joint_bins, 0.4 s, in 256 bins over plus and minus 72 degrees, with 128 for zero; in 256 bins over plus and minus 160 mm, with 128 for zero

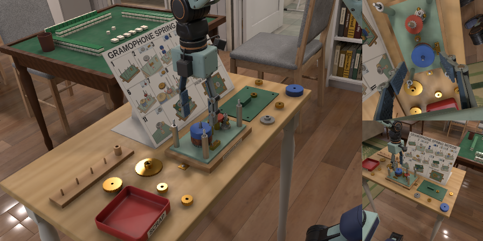R joints -32 32 -51 106 29 56 74, 493 -61 119, 1 -1 -100, -96 27 -1, 75. Torso joints 280. Camera 189 698 611, 36 -77 -53, -92 -37 -10

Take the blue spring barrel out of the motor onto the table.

132 133 132 131 133 122 124 139 128
